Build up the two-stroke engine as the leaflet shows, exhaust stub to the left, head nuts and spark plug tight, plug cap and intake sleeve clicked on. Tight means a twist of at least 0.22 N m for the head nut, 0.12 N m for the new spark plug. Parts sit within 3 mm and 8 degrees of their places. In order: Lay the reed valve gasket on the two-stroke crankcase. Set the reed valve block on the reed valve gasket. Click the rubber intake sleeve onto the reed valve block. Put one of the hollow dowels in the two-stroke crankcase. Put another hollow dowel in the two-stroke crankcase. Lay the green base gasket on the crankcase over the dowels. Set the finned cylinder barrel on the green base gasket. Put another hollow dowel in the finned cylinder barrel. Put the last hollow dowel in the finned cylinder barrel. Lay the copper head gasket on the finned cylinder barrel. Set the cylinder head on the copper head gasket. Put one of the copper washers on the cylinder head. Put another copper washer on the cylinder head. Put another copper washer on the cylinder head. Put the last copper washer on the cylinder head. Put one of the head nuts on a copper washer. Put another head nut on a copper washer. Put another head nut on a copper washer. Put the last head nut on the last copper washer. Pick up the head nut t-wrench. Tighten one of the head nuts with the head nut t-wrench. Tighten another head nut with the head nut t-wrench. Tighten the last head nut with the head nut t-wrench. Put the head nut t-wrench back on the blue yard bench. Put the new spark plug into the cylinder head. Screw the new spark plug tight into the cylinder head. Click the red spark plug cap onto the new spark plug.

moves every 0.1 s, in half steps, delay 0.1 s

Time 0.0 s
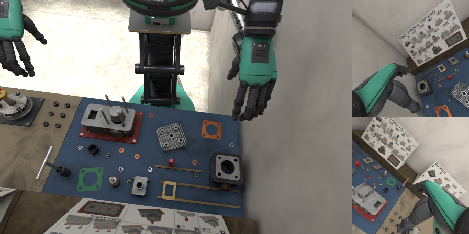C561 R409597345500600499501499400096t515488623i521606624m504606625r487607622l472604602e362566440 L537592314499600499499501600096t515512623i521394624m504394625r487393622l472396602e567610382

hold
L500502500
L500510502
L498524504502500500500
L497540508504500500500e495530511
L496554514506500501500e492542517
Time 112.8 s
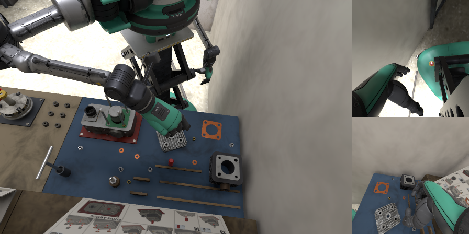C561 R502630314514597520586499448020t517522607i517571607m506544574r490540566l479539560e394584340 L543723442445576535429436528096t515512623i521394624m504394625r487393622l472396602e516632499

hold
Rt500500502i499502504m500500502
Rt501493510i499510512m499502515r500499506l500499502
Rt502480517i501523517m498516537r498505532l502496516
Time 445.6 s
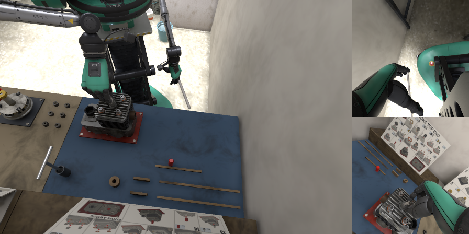C561 R451633337501600500483501401001t514535625i516557625m507545563r490543556l478541551e376564348 L497723443456576548439436546096t515512623i521394624m504394625r487393622l472396602e485633505

R500500500500612504500e607450501
R500498500500592504500e585446513
R500498500502566502500e561460516
R500498500502536502500t505511496
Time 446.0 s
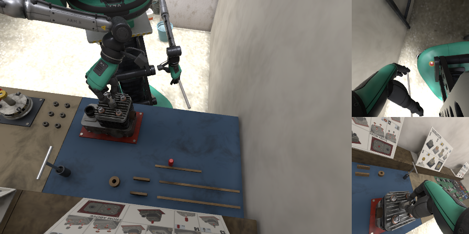C561 R451633337500600499422500437000t514535625i516557625m507545563r490543556l478541551e393555350 L497723443456576548439436546096t515512623i521394624m504394625r487393622l472396602e485633505

hold
hold
hold
R500498502502476500500t503508498i501494498
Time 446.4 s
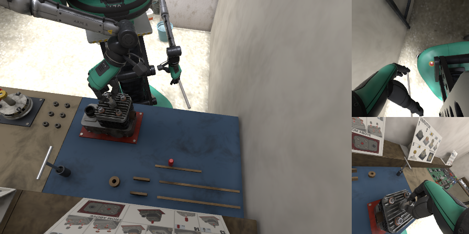C561 R451633337500600500416500446001t515535624i516557625m507545563r490543556l478541551e395554350 L497723443456576548439436546096t515512623i521394624m504394625r487393622l472396602e485633505

R500498502502450498500t501502500i500498500
R498498502502422498500t500499500i500501500e448482510
R498500502500402500500t499498500
R500500502500394500500t499498499i500501499
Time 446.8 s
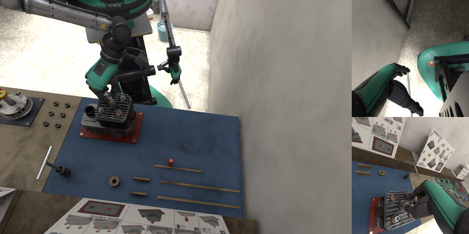C561 R451633337500600501446501416003t516534625i516559626m507545563r490543556l478541551e385552351 L497723443456576548439436546096t515512623i521394624m504394625r487393622l472396602e485633505

R500500502502392498500t499498500i500502500e397506519
R498500502502390498500t499497500i499504500
R500500502500390498500t500497500e385526532
R500500502500394498500m500499504r500498503l500500502
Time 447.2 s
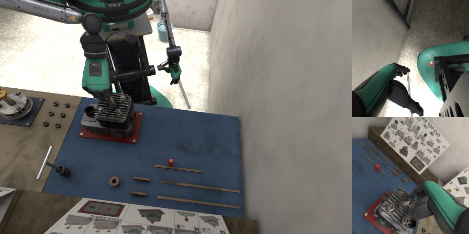C561 R451633337499600501523501403007t515531624i515562625m507545563r490543556l478541551e363555356 L497723443456576548439436546096t515512623i521394624m504394625r487393622l472396602e485633505

R500500502500398496500r500497504l500499503
R498500500502406496500m500499508r500497504l501498506e440528529
R498500498502418498500r500499505
R500498498500424498500r500500504l500500503e475528507
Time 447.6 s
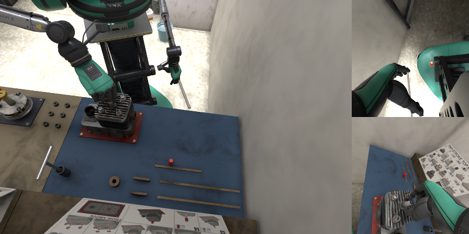C561 R451633338499600500582501442008t515530624i515564625m507543569r490540561l479540555e350560362 L497723443456576548439436546096t515512623i521394624m504394625r487393622l472396602e485633505

R502500498502424496500m500501503r500501503l500500502e481558494
R500500498502424496500m500500502r500500502l500500502e492570485
R498500498502420498500m500500502r500500502e505570478 Le498500500
R498500500502406498500m499500502
